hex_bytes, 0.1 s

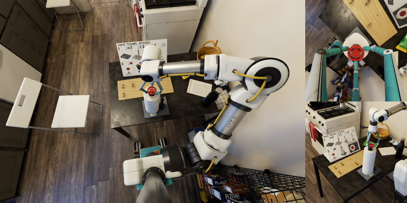R -7 718 362, -1 100 0, 90 1 44, 52, tips 0 -33 199, 28 16 199, -29 16 199. Camera 1075, 0 93 37, 100 0 0

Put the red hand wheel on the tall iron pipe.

8058028008017FD7C8C708007C680784782780D7B982780D
